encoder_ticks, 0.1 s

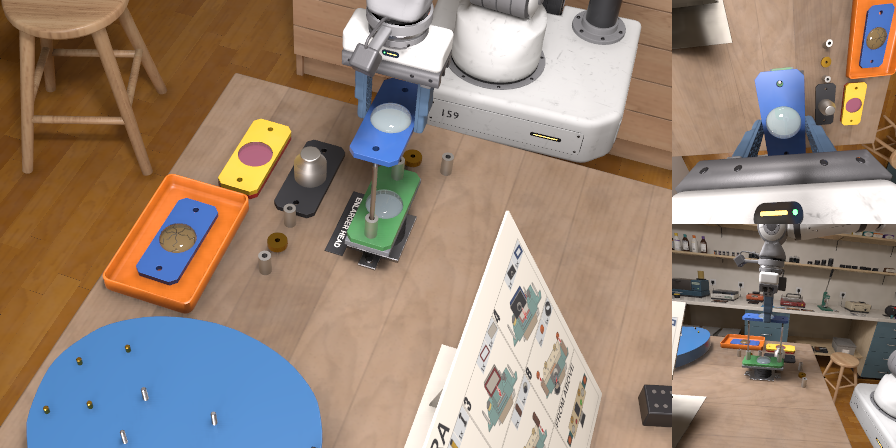R joints 6 12 93 0 77 -4, 503 -53 212, 0 1 -100, -4 -100 -1, 57. Torso joints 400. Camera 1325 142 1011, -61 -19 -76, -32 95 2
2121,2182,3108,2051,2921,1999,57,400

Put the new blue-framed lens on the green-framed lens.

2121,2182,3110,2051,2919,1999,48,400
